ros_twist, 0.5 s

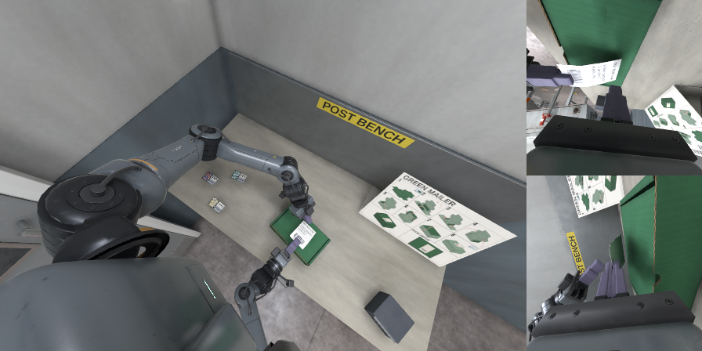R 334 -18 135, 99 4 -14, -14 -1 -99, 0. L 429 15 171, 2 -57 -82, 100 5 0, 0. Base. Camera 199 45 943, 26 30 -92, 76 -65 0

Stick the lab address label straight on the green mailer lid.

right_twist: {linear: {x: 0.000, y: -0.001, z: -0.066}, angular: {x: 0.00, y: 0.00, z: 0.00}}
right_gripper: {position: 0.000}
left_twist: {linear: {x: 0.000, y: -0.065, z: -0.115}, angular: {x: 0.00, y: 0.00, z: 0.00}}
left_gripper: {position: 0.000}
cmd_vel: {linear: {x: 0.000, y: 0.000}, angular: {z: 0.000}}
